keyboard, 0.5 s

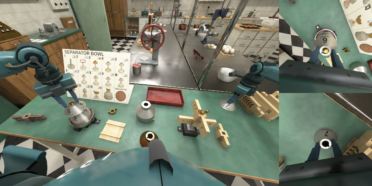R 552 431 386, 0 100 0, 84 0 54, 37. L -302 322 277, 1 100 0, 82 -1 58, 37. Base. Camera 1356, 0 69 72, 100 0 0

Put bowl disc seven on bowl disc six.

R> d1 r3 x10 L> f40 x9
